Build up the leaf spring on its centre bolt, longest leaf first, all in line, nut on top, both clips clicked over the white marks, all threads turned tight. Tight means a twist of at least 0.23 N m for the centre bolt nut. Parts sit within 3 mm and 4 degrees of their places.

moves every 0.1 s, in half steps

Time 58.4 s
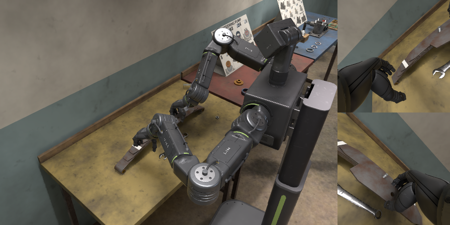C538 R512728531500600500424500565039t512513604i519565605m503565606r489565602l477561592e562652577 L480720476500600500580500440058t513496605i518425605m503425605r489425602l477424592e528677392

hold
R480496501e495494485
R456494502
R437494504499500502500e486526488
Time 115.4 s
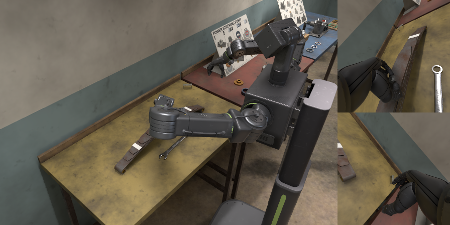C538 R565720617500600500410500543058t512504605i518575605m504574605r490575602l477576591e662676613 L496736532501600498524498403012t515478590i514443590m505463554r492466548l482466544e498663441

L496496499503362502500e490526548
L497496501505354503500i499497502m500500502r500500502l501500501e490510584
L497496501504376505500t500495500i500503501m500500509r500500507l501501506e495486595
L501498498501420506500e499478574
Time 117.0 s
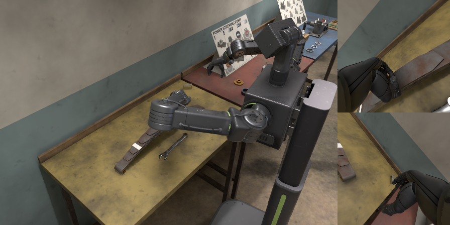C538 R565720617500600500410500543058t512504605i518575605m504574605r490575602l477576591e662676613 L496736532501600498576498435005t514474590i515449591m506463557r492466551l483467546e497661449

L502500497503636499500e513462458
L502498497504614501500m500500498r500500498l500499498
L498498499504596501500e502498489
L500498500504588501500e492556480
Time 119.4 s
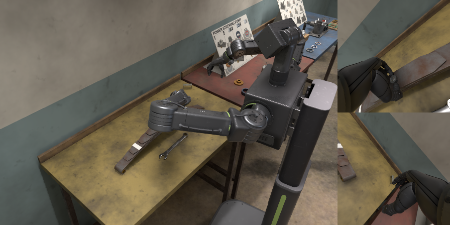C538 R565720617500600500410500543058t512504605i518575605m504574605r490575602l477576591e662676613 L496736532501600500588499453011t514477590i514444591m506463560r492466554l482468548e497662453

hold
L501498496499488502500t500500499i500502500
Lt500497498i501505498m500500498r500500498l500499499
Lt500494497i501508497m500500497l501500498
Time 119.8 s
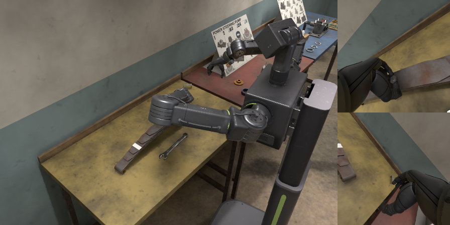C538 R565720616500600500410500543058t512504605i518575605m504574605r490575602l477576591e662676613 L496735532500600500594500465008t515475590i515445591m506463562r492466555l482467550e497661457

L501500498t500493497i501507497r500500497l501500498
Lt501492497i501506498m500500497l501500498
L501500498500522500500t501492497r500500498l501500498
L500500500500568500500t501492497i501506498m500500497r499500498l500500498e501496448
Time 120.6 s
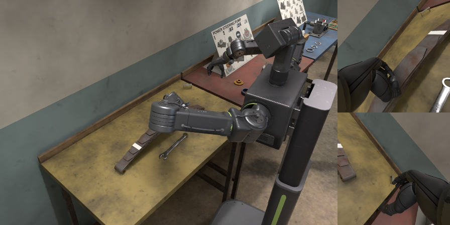C538 R565720616500600500410500543058t512504605i518575605m504574605r490575602l477576591e662676613 L496736532501600497546497411005t515473590i515447590m506463555r492466550l482467545e498659445

L500498500506604502500t501493497m500499498r500499498l500499499e502508479
L499498502506594502500e493558478
L500498500504600501500i502509497l500499499
L501498498504612498500
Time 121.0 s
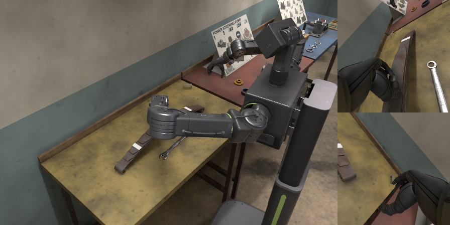C538 R566720616500600500410500543058t512504605i518575605m504574605r490575602l477576591e662676613 L496736532499600498488498401005t515473590i515448591m506462553r492466548l482466544e497665441

L503498499502626497500
L506500499502638497500i501508496r500499499
L506498499502620497500t500496498i500504498
L505498496502580497500t500501500i499500500r500501500
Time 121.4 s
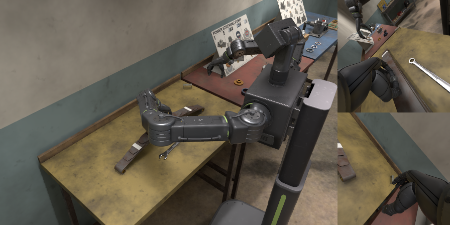C538 R565720617500600500410500543058t512504605i518575605m504574605r490575602l477576591e662676613 L496736533499600499424499435005t515473590i515448591m506462553r492465547l482466543e496676450

L502498497501510498500i500499500r500501501e499500509
L502500497500438500500t500502500i500498500
L501500496500390500500t500502500i501497500e506466432
L501498496500372500500t500503500i500496500
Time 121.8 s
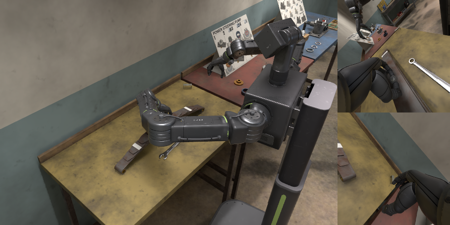C538 R565720617500600500410500543058t512504605i518575605m504574605r490575602l477576591e662676613 L496736532499600499430499429008t515475590i515446591m506462553r492466548l482466543e496675446

L499498497503374499500t500503500e513416458
L501498498504384498500i500497501e512418482
L504498498504396498500i500497501e508454491
L507498497504400498500e502510487
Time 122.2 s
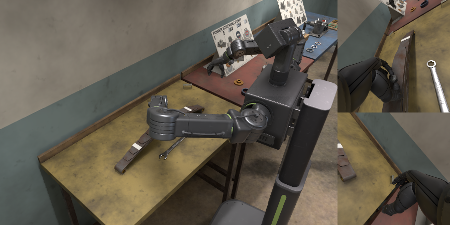C538 R565720617500600500410500543058t512504605i518575605m504574605r490575602l477576591e662676613 L495736532500600498501498400013t515478590i516443590m506462553r492466548l482466543e498663441

L504498498503386499500i499498501
L498498499503370502500i499498502
L496498499502358504500i499499502e489522564
L497498501502358504500t499498501i499500502m500502510r500500507l500501507e491492597
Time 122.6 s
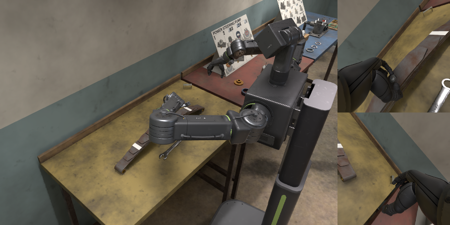C538 R565720616500600500410500543058t512504605i518575605m504574605r490575602l477576591e662676613 L496736532502600499566498425013t515478590i515443591m506462553r492466548l482466543e497668443

L498498499502394504500t499496500i499504501e497474592
L498498499501436506500i500504501
Lt500497500i500504500
L501498496499488502500t500502500i501504500e501492517
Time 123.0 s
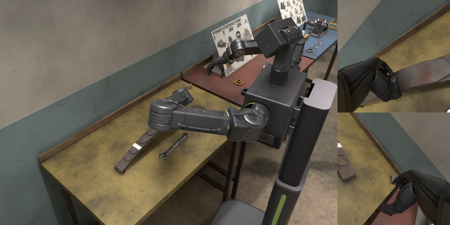C538 R565720617500600500410500543058t512504605i518575605m504574605r490575602l477576591e662676613 L496736532500600501593500464007t514475590i515447591m506464563r492466555l482467550e496665455

Li500505500
Lt500500499i500501500
Lt501495499i501503498m500499498r500500499l500500499
L502500497t501492497i501506496m500500497r500500497l501500498
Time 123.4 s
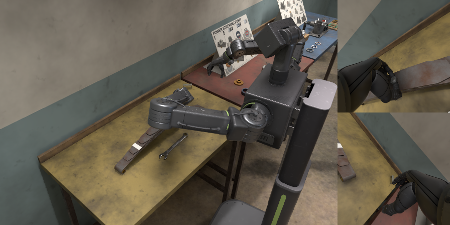C538 R565720617500600500410500543058t512504605i518575605m504574605r490575602l477576591e662676613 L496735532500600500594500465007t514476590i515449591m506464562r492466555l482467550e496664456

Lt501491497i502508496
L502500497500508500500t501491497i502509496m500500497l501500498
L501500498500550500500m500500497r500500498l500500498
L501500498500596500500r499500498l500500498e506492430
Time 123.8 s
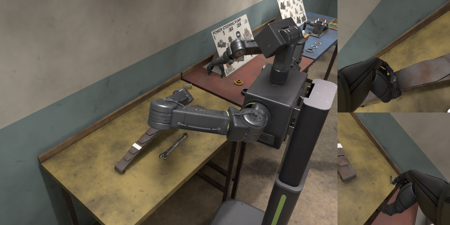C538 R565720617500600500410500543058t512504605i518575605m504574605r490575602l477576591e662676613 L496736532500600500593500462005t515474590i516449591m506464559r492466552l483467548e496664454

L501500498500632500500m500500497r499500498l500500498
L504500498501642498500e513470437
L504500498503630499500t501492496i500509496m500500497r500500498l500500498
L502500497504610501500e507478490
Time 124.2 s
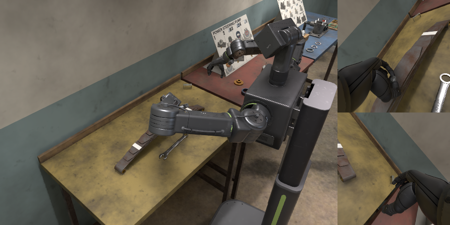C538 R565720616500600500410500543058t512504605i518575605m504574605r490575602l477576591e662676613 L496736532501600498536498407005t514473590i516448591m506463555r491466550l482467545e498659443

L501498498503596502500e497526486
L501498498502596501500m500499499r500499498l500499499e490574486
L501498498503608499500
L502498497502622497500
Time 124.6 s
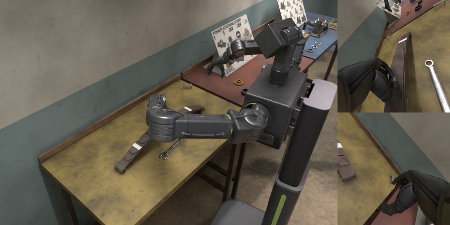C538 R566720617500600500410500543058t512504605i518575605m504574605r490575602l477576591e662676613 L496736533499600498478498402005t515474590i515449591m506463553r492465548l482466544e497667441

L502500497502634497500
L505498496503630495500t500495498i501506498r500499500l500499499e490546580
L505498496503596495500t500499499i500502499r500499500l500499500
L503498495502540497500t500501500i500499500r500501500l500500501
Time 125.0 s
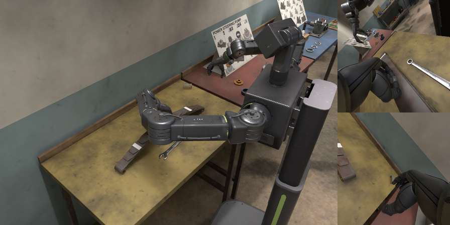C538 R565720617500600500410500543058t512504605i518575605m504574605r490575602l477576591e662676613 L496736533500600500420500441006t515474590i515449591m506463553r492465547l481465543e495676451

L501500496500466500500t500502500r500501500l500501501
L501500496499406502500t500502500i500498500e506476437
L501498496500378500500t500503500i500497500
L499498497502372501500t500504500i499496500e512428446
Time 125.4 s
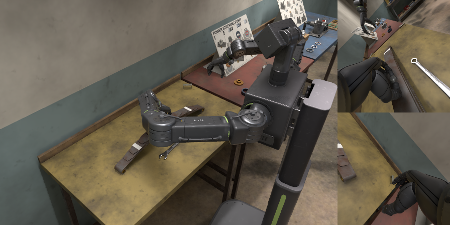C538 R566720616500600500410500543058t512504605i518575605m504574605r490575602l477576591e662676613 L496736532499600498446498416010t515477590i515446591m506463553r492466548l481466544e496673444

L499498497503380499500i499496500
L503498499504390498500t500501500i499497501e510436485
L506498499504400498500e504490483
L506498499503392499500
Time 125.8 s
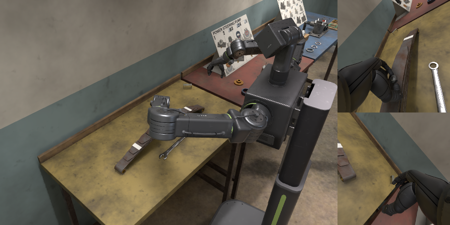C538 R565720617500600500410500543058t512504605i518575605m504574605r490575602l477576591e662676613 L496736532500600498509498400013t515479590i514443590m506463553r492466548l481466544e498663440

L499498497503376502500i499498501
L497498498505362503500i499498502
L497498501504354505500t499500500i499497502m500501502r500500502l501500501e489506586
L499498502502378504500t499495500i500503501m499501509r500501508l501501506e494480597
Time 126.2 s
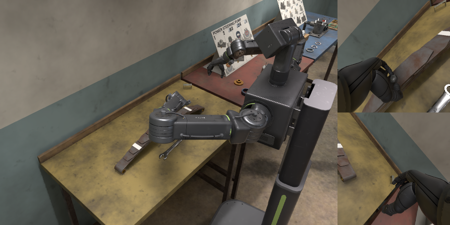C538 R565720616500600500410500543058t512504605i518575605m504574605r490575602l477576591e662676613 L496736532502600499575498434013t515479590i514443591m506463554r492466548l481466544e496668446

L500498500501420506500i500504501e498470575
L499498497501460503500t500496500i500504501r500500505
L501498496499484502500t500501500i500505500
Lt500503500i500505500
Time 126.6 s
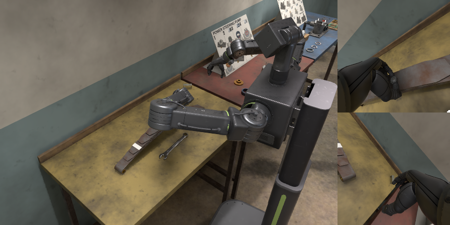C538 R565720617500600500410500543058t512504605i518575605m504574605r490575602l477576591e662676613 L496735532500600501593500464007t514475591i515446592m505464562r492466555l482467550e496664455

Li501505500
Lt500498499i500502499
Lt501493498i501505497m500500498r500500498l500500498
L502500497500506500500t501490496i501507495m501500497
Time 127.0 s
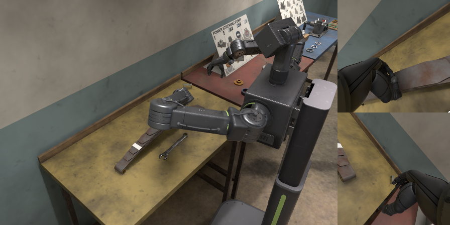C538 R565720617500600500410500543058t512504605i518575605m504574605r490575602l477576591e662676613 L496735532500600500594500465006t514476590i515449592m505464561r492466555l482467550e496664455

L502500497500544500500t501492497i502508496r500500497l501500498e502494468
L501500498500592500500t501491497i502509496m500500497l501500498
L501500498500628500500r500500498e510484420
L504500498501642498500m500500497r500500498l500500498
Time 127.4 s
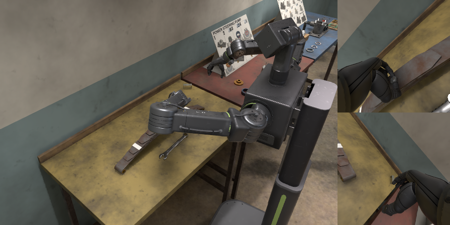C538 R565720616500600500410500543058t512504605i518575605m504574605r490575602l477576591e662676613 L496736532500600499571499430005t514474590i516449591m505464558r492466552l483467547e497663447

L504500498501632498500r500500498l500500498
L504500498503614499500e507478486
L501500498504598501500t501493497m500500498r500500498l500499498e498522484
L501500498504598501500e490576486
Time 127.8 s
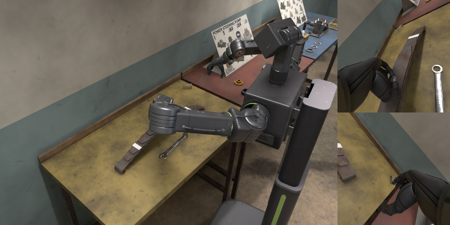C538 R565720617500600500410500543058t512504605i518575605m504574605r490575602l477576591e662676613 L496736532500600498508498400005t514474590i516448592m506464555r492467550l482467545e498660442

L501500498504608501500
L502500497504622498500m500499499r500499499l500499499
L504500498502636497500
L505500496502632497500t500495498i500507497e490548584
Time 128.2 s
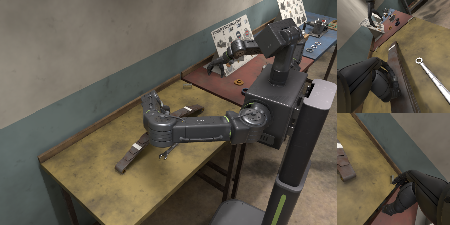C538 R566720617500600500410500543058t512504605i518575605m504574605r490575602l477576591e662676613 L496735533499600498453498412005t515474590i516448592m505463554r492466548l482466544e496674445

L505500496503596495500t500499499i500502499m500501500r500501500l500501500
L503500495502540497500t500501500i500499500m500501501r500501501
L502500497501464498500t500502500i501498500
L501500496500406500500t500502500i501498500e506476437
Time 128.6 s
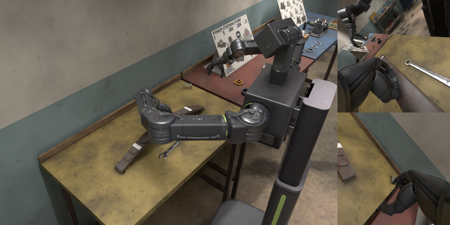C538 R565720617500600500410500543058t512504605i518575605m504574605r490575602l477576591e662676613 L496736533500600500421500439007t515475590i516448591m505464554r492467549l482466544e495677451

L501500496500378500500t500503500i500497500
L499498497502372501500t499503500i499495501e511426450
L501498498503380499500i499495501
L502498497504392498500t500501500e510438488
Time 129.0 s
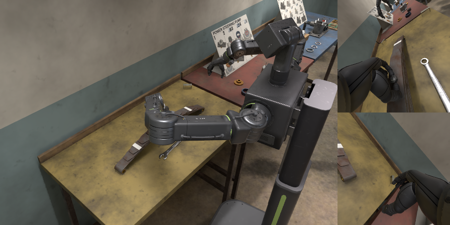C538 R566720616500600500410500543058t512504605i518575605m504574605r490575602l477576591e662676613 L495736532499600498480498402012t514479590i516444591m505464554r492467549l482466544e497666442

L505500496504400498500i499496502e504492486
L504500498503392499500i500497502
L499498497502376501500
L496498499503362502500
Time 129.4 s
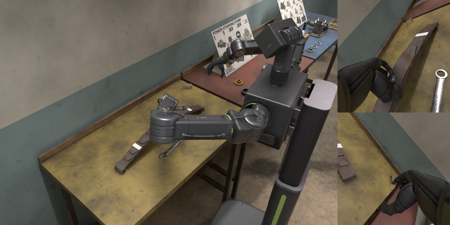C538 R566720616500600500410500543058t512504605i518575605m504574605r490575602l477576591e662676613 L496736532501600498533498406013t514479590i516443591m505464554r492467549l482466544e497666440

L497498501502354504500i499498502m500500502r500500502l500500502e489506586
L497500501502378504500t500495500i499504501m500500508r500500506l501501506e493482594
L500498500501420506500e498474575
L499498497499460504500i500505500
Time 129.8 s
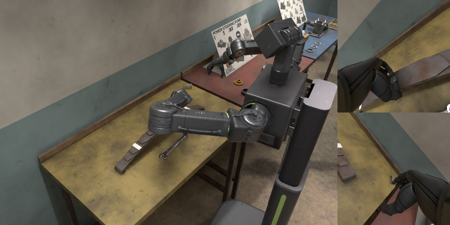C538 R565720617500600500410500543058t512504605i518575605m504574605r490575602l477576591e662676613 L496735532501600501591499458008t514476590i515446592m505464561r492467554l482467548e496665453

L501500496t500501500i500505500
Lt500503500i500505500l500500501
Lt500500499i500501499
Lt500495498i501504497m500500498r499499499l500500499
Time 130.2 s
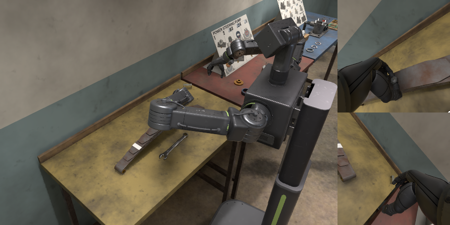C538 R565720617500600500410500543058t512504605i518575605m504574605r490575602l477576591e662676613 L495735532500600500594500465008t514477590i515449592m505464562r492467555l482467550e496665455

Lt501491497i502507496m500500497r500500497l500500498
hold
Lt501492497i501509496m500500497r500500498l501500498
Lt501488495i501513494m500500497r500500498l501500498
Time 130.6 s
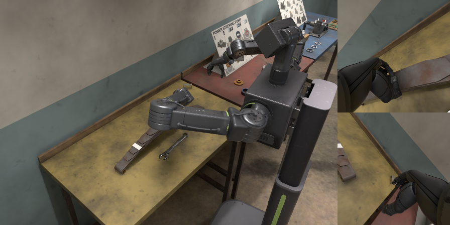C538 R565720616500600500410500543058t512504605i518575605m504574605r490575602l477576591e662676613 L496736532500600500594500465005t515475590i516449591m506464559r492467552l482467548e496665455

Lt502483492i503517490r500500498
Lt502483491m500500497r500500498l500500498
Lt502482490i504518488r500500498l500500498
Lm500500497r500500498
Lm500499498r500499498l500499498
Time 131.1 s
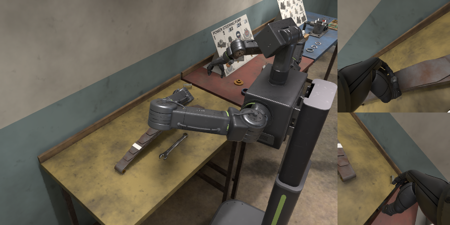C538 R565720617500600500410500543058t512504605i518575605m504574605r490575602l477576591e662676613 L496735532500600500594500465005t515475590i515449592m506464555r492467549l483467545e496665455

L502500497500514500500e501494491
L501500498500548500500
L501500498500582500500e505490438
L501500498500604500500m500499499r499499499l500499499
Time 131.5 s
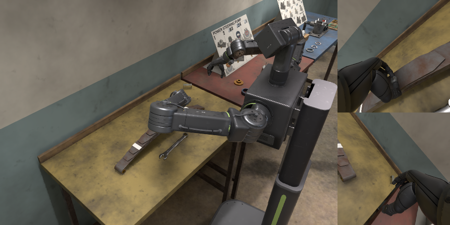C538 R565720616500600500410500543058t512504605i518575605m504574605r490575602l477576591e662676613 L496736532500600499579499438006t515474590i515449592m506463553r492466548l482466544e496664450

L504500498501612498500
L504500498501616498500
L504500498503614499500e507484471
L504500498503606502500e502504487
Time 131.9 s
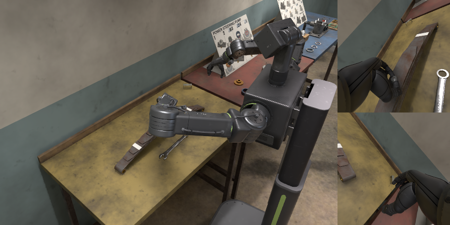C538 R565720617500600500410500543058t512504605i518575605m504574605r490575602l477576591e662676613 L495736532501600498531498405006t516474590i515449592m506462552r491465547l482465543e498661442

L504500498503596502500e496534488
L504500498504570501500
Lt498486493i503516491r500499500
L504500498503520499500t498494497i501507497
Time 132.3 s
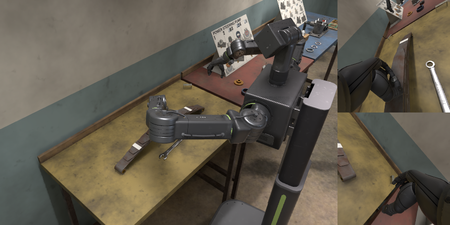C538 R565720617500600500410500543058t512504605i518575605m504574605r490575602l477576591e662676613 L496735533500600500488500401006t519474591i515448592m506462552r491465547l482465543e497665440

L502500497500514500500t499500500i499500500r500501500
L502500497500510500500t499502500i499499500r500501500
Lt500503500i500498500
Lt500503500i500497500
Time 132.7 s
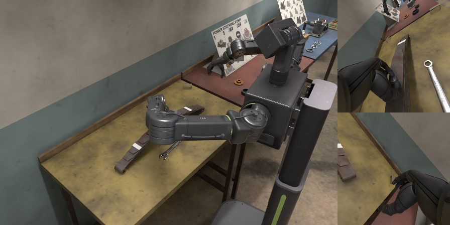C538 R565720616500600500410500543058t512504605i518575605m504574605r490575602l477576591e662676613 L496735532500600500482500402009t519476591i515447592m506462552r492465547l482465543e497667440

Lt499505500i499494500m500500501r500500501l500500501
L501490498t497506500i499490499m500501504r500502502
L499480497i499491499m500502506r500501505l500501504
L491468499t497502500i500496499m500501506l500501503
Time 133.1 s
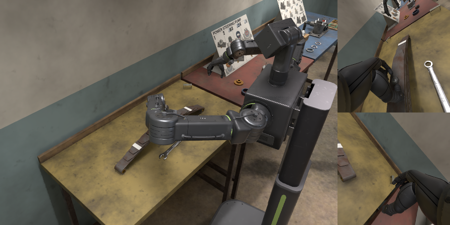C538 R565720616500600500410500543058t512504605i518575605m504574605r490575602l477576591e662676613 L496734532500600500482500402018t516482591i514438591m506463556r492467550l482466544e497667440

L480462501i500501500m500500505r500500503l501502503
L482468502t498500500m500500504r500500502l501501503
Lr500500502
hold
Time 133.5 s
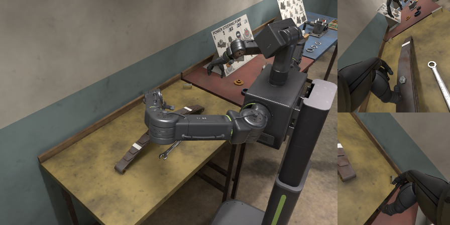C538 R565720616500600500410500543058t512504605i518575605m504574605r490575602l477576591e662676613 L493729533500600500482500402018t514482591i514439591m506464562r492467553l482467548e497666440

Lr500500502l500500501
Ll500500501
Ll500500501
L502500497500492500500t500499500
L505504496500478500500t501495499i501505499r500499499e503482499
L508508496500456500500t500498500i500501500r500499500
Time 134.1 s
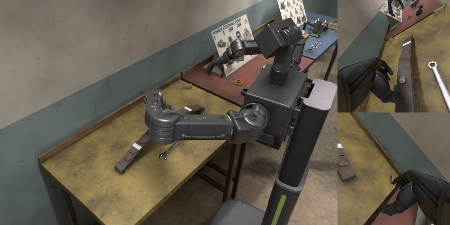C538 R565720617500600500410500543058t512504605i518575605m504574605r490575602l477576591e662676613 L493729533500600500486500401016t514481590i514440591m506464562r492466555l482467550e498665439

L512512493500432500500t500496499i500503499e505472503
L513514494500418500500t500491497i501509497m500500498r500500498l500499498e502488501
L514512497502416501500t500501500i500501500m500500501r500501500l500500501
L510512499504430501500t501497499i501505499m500500499r500500499l500500499
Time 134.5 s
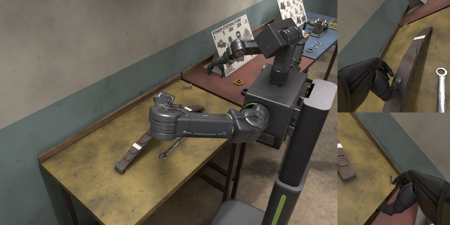C538 R565720616500600500410500543058t512504605i518575605m504574605r490575602l477576591e662676613 L495732532500600499528499404006t514474589i515447589m506464561r492466554l482467549e498662439

L507516500504454501500t500505502i499496502m500500501r500500501l500500501
L503520499502474501500t500498501i500503501r500500501
L501516498t500498501i500503501
L502510497t500496500
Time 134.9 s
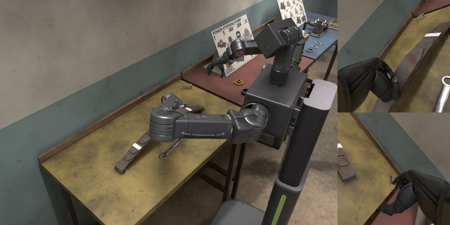C538 R565720617500600500410500543058t512504605i518575605m504574605r490575602l477576591e662676613 L496735532500600500547500412008t514476590i515446591m506464562r492466555l482467550e497665441

L502504497t500500501i500504500
Lt500498499i500502499
Lt501491496i502509496m500500498r500500498l500500498
Lt502484491i503514491m500500497
Lt502483491i503516490r500500497l501500498
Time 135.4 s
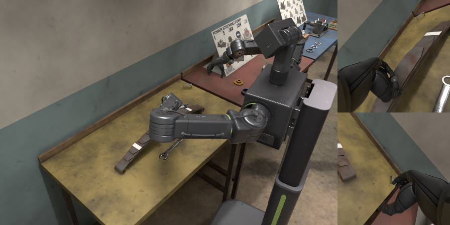C538 R565720617500600500410500543058t512504605i518575605m504574605r490575602l477576591e662676613 L496735532500600500548500412005t515474590i516448591m506464560r492466554l482467548e497665441

Lt502482491i503517490m500500497l501499498
Lm500500497r500500498
L503500499500516500500r500500498l500500498
L504502498498550499500i503517489m500500497r500500498l500500498
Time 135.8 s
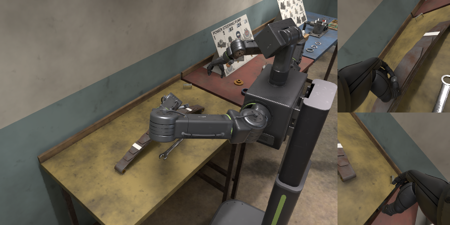C538 R565720616500600500410500543058t512504605i518575605m504574605r490575602l477576591e662676613 L496735532500600500544500410005t515473590i515448592m506464557r492466551l482466546e497665441

L504502498498580499500
L501502498500594500500m500500498r500500498l500500498
L503500499503590499500e497524498
L503500499504562501500m500499498r500499498l500499498
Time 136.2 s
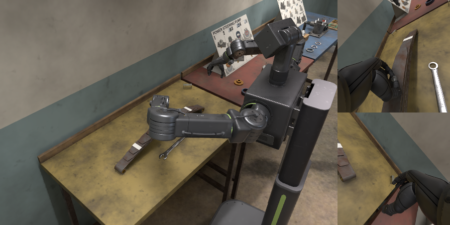C538 R565720617500600500410500543058t512504605i518575605m504574605r490575602l477576591e662676613 L496735532500600498495498400005t517473590i515448592m506464554r492466549l482466544e498663441

Lt500489494i503513493m500499499r500499499l500499499
L503500499503518499500t499497499i501504499m500500501r500500501l500500501
L504500498500512500500t498500500i499500500
Lt498501500i497499500
